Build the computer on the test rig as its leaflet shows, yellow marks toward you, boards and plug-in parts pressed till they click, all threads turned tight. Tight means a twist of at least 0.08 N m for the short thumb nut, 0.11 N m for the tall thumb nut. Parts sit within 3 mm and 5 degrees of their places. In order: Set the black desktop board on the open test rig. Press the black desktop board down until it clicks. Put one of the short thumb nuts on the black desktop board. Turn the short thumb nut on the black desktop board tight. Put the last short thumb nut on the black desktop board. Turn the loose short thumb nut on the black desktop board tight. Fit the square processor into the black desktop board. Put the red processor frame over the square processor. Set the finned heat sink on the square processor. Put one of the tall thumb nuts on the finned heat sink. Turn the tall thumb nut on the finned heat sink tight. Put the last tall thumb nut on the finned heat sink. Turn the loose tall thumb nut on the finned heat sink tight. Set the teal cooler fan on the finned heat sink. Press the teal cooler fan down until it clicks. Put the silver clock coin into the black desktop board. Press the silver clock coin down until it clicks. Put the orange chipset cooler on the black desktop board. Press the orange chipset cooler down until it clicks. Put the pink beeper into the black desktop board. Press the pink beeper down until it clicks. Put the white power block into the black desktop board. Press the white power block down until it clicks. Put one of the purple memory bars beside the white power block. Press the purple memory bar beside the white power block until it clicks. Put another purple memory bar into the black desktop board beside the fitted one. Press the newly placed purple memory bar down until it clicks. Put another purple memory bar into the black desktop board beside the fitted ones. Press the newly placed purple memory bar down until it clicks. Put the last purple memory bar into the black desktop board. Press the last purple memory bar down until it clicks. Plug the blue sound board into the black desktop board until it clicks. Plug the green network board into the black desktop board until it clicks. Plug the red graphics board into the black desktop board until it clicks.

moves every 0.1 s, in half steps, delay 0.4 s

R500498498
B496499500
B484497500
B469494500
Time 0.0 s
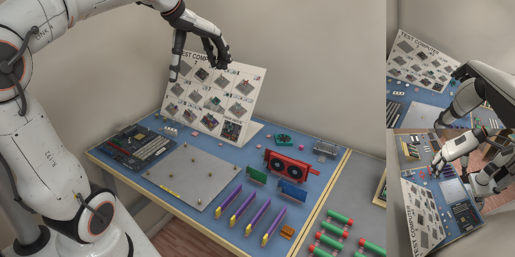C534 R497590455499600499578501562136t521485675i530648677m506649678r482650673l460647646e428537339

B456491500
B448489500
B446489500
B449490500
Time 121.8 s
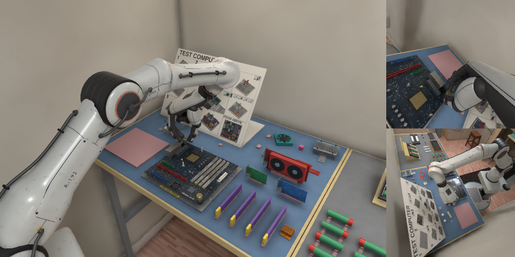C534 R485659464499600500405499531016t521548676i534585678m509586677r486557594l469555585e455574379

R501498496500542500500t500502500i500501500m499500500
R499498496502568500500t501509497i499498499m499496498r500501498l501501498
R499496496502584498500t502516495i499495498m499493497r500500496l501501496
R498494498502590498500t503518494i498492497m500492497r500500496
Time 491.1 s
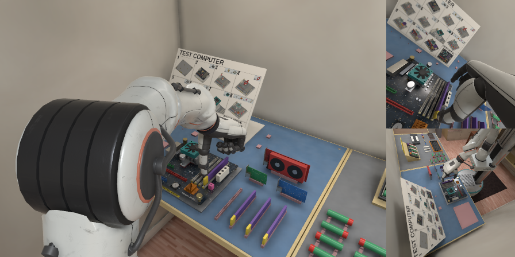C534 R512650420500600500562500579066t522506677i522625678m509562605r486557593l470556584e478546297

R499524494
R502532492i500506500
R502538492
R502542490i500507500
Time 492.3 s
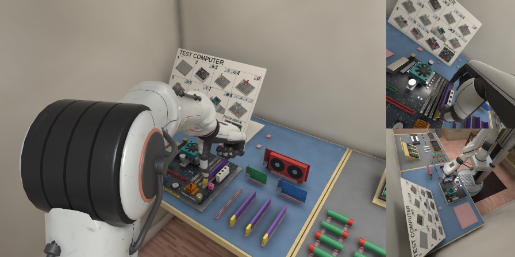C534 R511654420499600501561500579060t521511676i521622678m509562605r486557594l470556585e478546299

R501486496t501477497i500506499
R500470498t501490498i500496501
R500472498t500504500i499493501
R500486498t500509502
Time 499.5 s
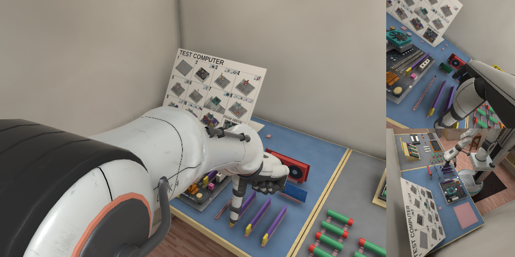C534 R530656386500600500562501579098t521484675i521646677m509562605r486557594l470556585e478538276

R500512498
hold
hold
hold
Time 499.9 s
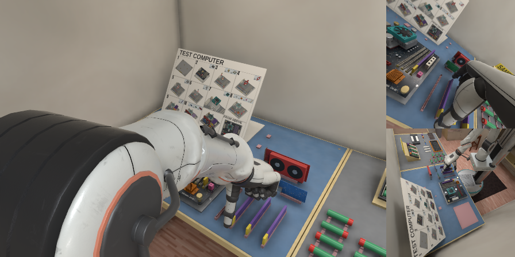C534 R528663387500600500562501579098t521484675i521646677m509562605r486557594l470556585e480539280

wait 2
Rt500510501i500495501
hold
Rt500508501i500499500
Rt500508502i500496501m500500499r500500499l500500499
Rt500515504i500489503m500500496r500500496l500500496
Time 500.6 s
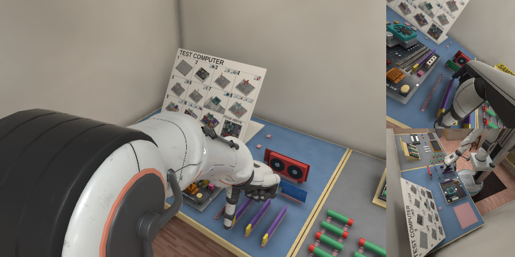C534 R529664387500600500562500579098t521485675i521646677m509562605r486557594l470556585e480539280

Rt500523504i500482504m500500495l501501496
Rm500500495r500500496l501501496
Rm500500496r500500496l501501496
Rm500500496r500500496
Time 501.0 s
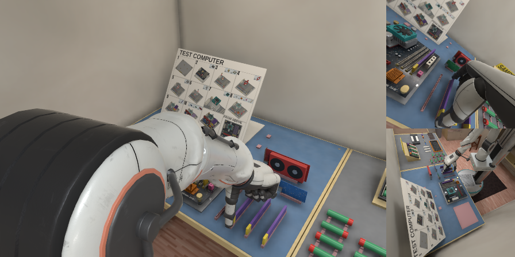C534 R529663387500600500562500579091t521490676i521642678m509562605r486557593l470556584e480539280

Rm500500496r500501496l500501497
Rt501521503m500500496r500501496l500501497
Rm500500496r499501496l500501497
Rm500500496r499501496l500501497
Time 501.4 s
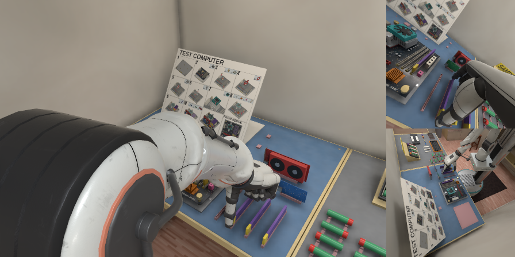C534 R529663387500600500562500579089t521491677i521642678m509562598r486557587l470557579e480539280

R498492498
R500476498m500501497r500502498l500501498
R500452498
R498430500
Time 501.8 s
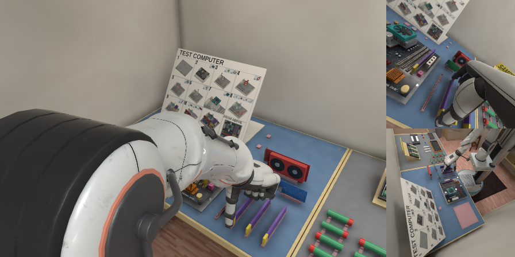C534 R529663387500600500562500579089t521491677i521642678m509562593r486558582l469558575e480539280

R494414507i500482504m500501499r499502499
R490404516
R481402531
R473410547
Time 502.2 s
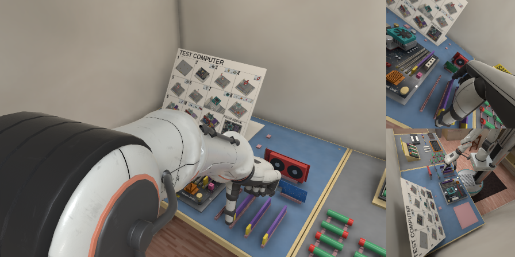C534 R528657387500600500562500579090t521491677i521642678m509563589r486560580l469559573e478538275

R464430564
R456456578
R451484585
R450512587
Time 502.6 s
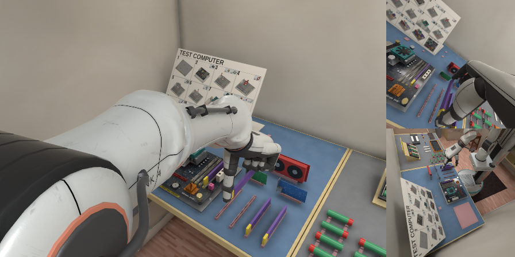C534 R525637392500600500562500579090t521491677i521642678m509564589r485561579l469559572e475537272

R457540577
R467570558
R480586537
R490588518
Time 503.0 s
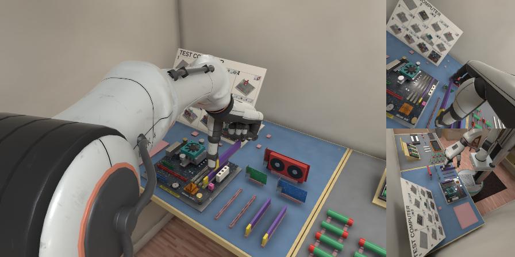C534 R515629410500600499562501579090t522491677i521642678m509564589r485561579l469559572e476540285

R497572505
R500550500
R501528496
R501512496
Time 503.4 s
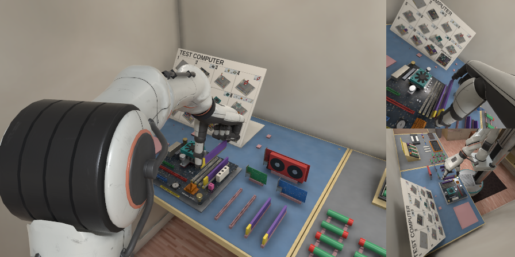C534 R508645422500600498562501579090t522491677i521642678m509564589r485561579l469559572e477546298

hold
hold
hold
hold
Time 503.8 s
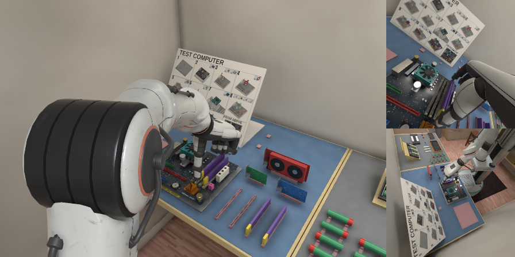C534 R508655422500600499562501579090t522491677i521642678m509564589r485561579l469559572e477547300

Rt499521503i501482504
hold
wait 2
R500504498502500500500
R500510498
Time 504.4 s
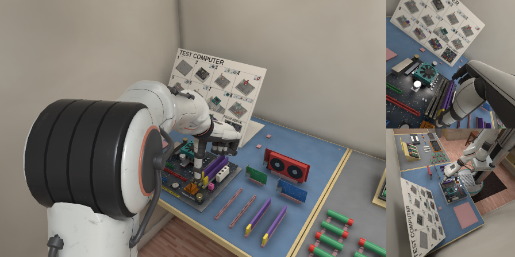C534 R508655422500600500562500579090t521491677i521642678m509564589r485561579l469559572e477547300

R500512498502498500500
R500510498
hold
hold
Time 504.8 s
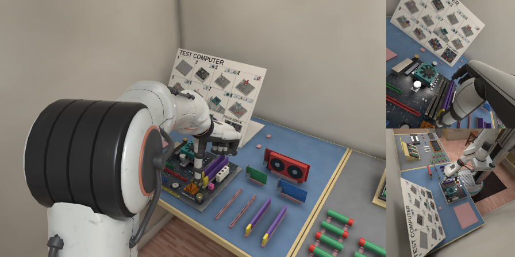C534 R508655422500600500562500579090t521491676i522642678m509564589r485561579l469559572e477547300

R498500498500500500500t501516503i500487503
R498498498t500505501i500496501
Rt500499500i500501500
R499498496t500499500i500501500
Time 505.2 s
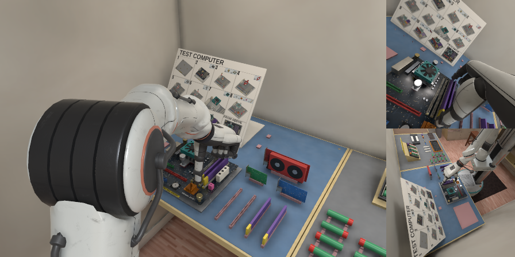C534 R508658422499600501561500579090t521491676i522641678m509564589r485561579l469559572e477547301

Rt500499500i500502499
R499494496t500499500i500502499
R501480496t500495499i500503499m500499503r500499502l500499502
R500466498t500496499i500504499m500499508l500500504
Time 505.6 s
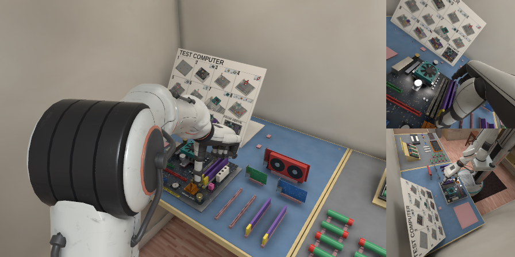C534 R508658422499600501561500579093t521488676i522642678m509564589r485561579l469559572e477547301

R500462498m500499508r500497508l500499505
R498470498m500500509r500498506l502497508
R498482498t501500500m500500508
Rm500499507r500500503l501499503
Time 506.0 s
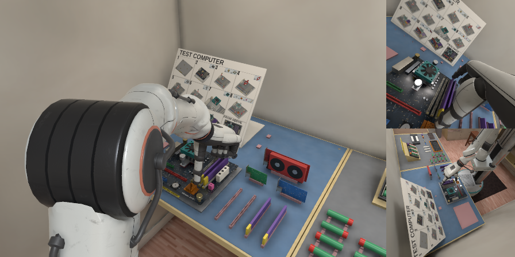C534 R508655422499600501561500579098t521485675i522646677m509563590r485560581l468559573e477546299

Rr500500503l500500503
R500498498r500500503
Rm500500501r500500503
Rr500500503l501499501
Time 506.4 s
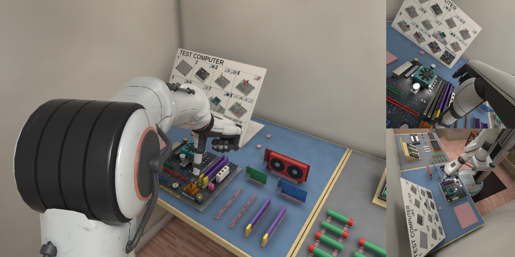C534 R508650422499600501561500579100t521484675i522648676m509562602r486558588l470556581e477546298

hold
hold
hold
hold
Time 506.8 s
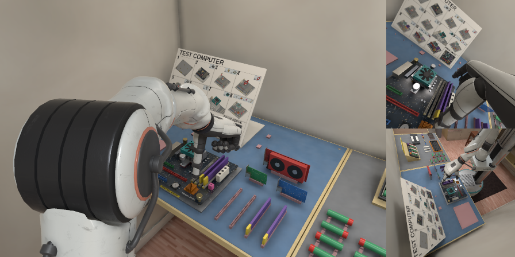C534 R508650422499600501561500579099t522484675i522648676m509561605r486558592l469556584e477546298

hold
hold
hold
R502498498t500508502i500498501
